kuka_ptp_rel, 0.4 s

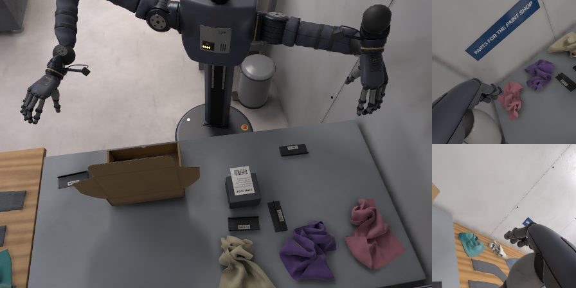R joints 7 116 -27 110 4 -20 111, 548 -535 279, 55 -15 -82, 81 -15 57, 96, tips 15 -12 123, 21 106 124, 4 106 125, -13 107 122, -28 104 102. L joints 112 78 -61 99 80 -110 31, 432 474 452, 0 0 -100, -96 -29 0, 96, tips 15 12 123, 21 -106 124, 4 -106 125, -13 -107 122, -28 -104 102. Torso joints 718. Base. Camera 1086 124 1196, -49 -5 -87, -15 99 3

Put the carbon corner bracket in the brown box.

R: PTP_REL {A1 9.20, A2 -16.89, A3 3.19, A4 -9.19, A5 16.69, A6 -13.29, A7 -29.04}
L: PTP_REL {A1 -0.07, A2 0.07, A3 -0.03, A4 0.01, A5 0.00, A6 0.10, A7 -0.03}
